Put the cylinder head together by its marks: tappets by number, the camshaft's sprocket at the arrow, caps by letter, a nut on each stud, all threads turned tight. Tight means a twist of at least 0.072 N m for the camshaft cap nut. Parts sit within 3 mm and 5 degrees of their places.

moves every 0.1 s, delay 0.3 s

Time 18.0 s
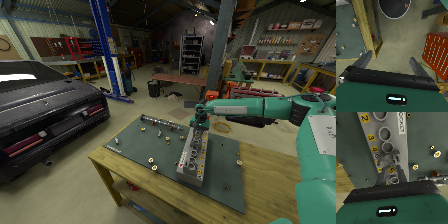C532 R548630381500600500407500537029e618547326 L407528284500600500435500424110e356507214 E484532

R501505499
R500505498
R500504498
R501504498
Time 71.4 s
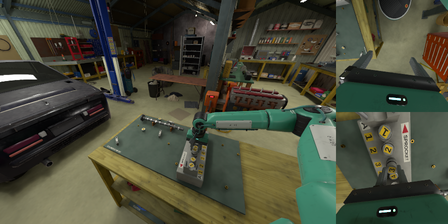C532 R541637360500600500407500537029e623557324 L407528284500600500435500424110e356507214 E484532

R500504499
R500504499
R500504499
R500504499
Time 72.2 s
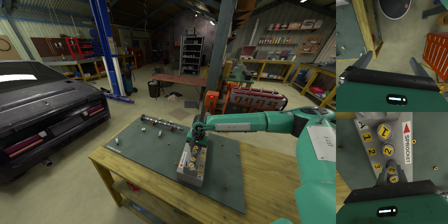C532 R541641360500600500407500537029e623558324 L407528284500600500435500424110e356507214 E484532

hold
R500500499500500500511
hold
hold
hold
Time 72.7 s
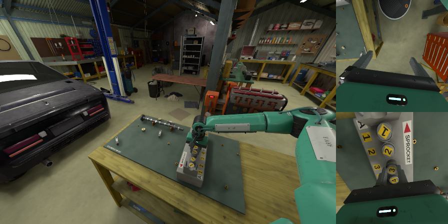C532 R541642360500600500407500537029e623559324 L407528284500600500435500424110e356507214 E484532

R500496498
R501490498e499493500
R501479499
R500466500
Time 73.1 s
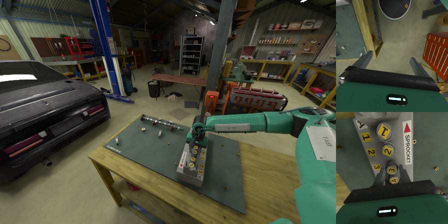C532 R541642360500600500407500537040e622559324 L407528284500600499435500424110e356507214 E484532

R500460499
R500462499
R500470499
R500479499
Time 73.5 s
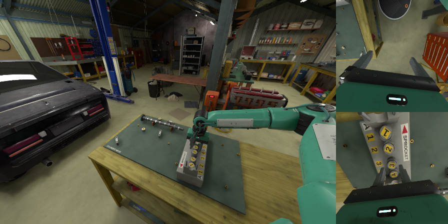C532 R541632360500600500407500537040e624555323 L407528284500600500435500424110e356507214 E484532

R500489499
hold
hold
hold
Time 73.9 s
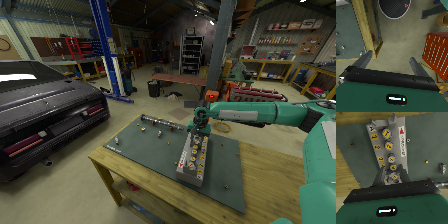C532 R541621360500600500407500537040e625551322 L407528284500600500435500424110e356507214 E484532

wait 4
B501501500
B505506499
B510513498
B515520497
B520526496
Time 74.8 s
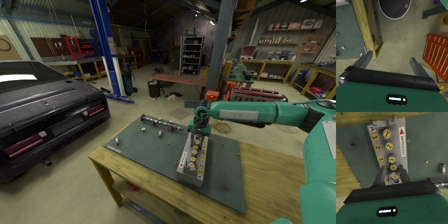C532 R541620360500600500407500537040e625551322 L407528284500600500435500424110e356507214 E484532

B525532495
B529537494
B533542493
B537547492
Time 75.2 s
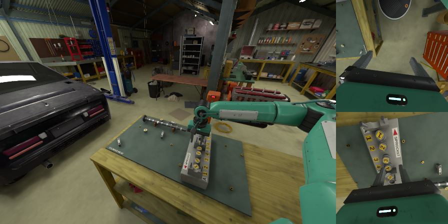C532 R540620360500600500407500537040e622551323 L406528285500600500435499424110e353507215 E484532

B540551491
B542554491
B543556491
B546558491
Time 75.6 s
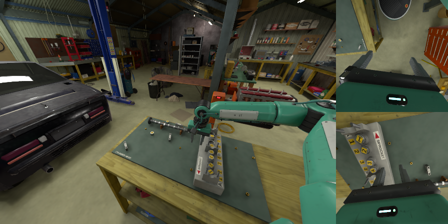C532 R540620360500600500407500537040e624551322 L406528285500600500435500424110e356507214 E484532

B546558490
B546558490
B545557490
B543555491
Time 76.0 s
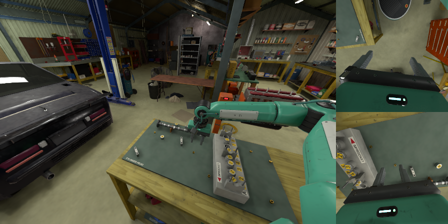C532 R541620360500600500407500537040e625551322 L407528284500600500435500424110e356507214 E484532

B540552492
R502499498500500501500 B539550492
B536546492
B532541493
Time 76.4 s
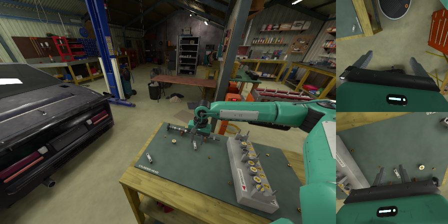C532 R541620360500600500407500537040e625551321 L407528284500600499435500424110e357507214 E484532

B528536494
B523529495
R503499498500500500500 B519524496
B514518497
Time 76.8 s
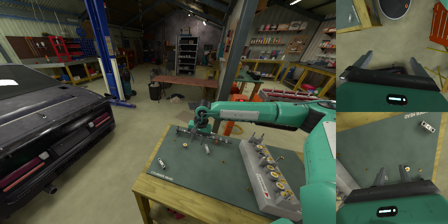C532 R541620359499600500407499537040e626551321 L407528284500600499435500424110e357507213 E484532

B508511499
hold
hold
hold
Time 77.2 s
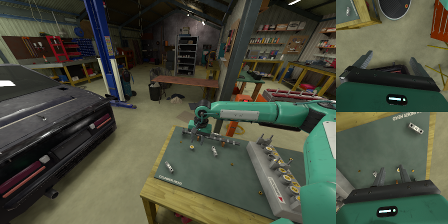C532 R541620359500600500407500537040e626551321 L407528284500600500435500424110e357507213 E484532

hold
hold
hold
hold
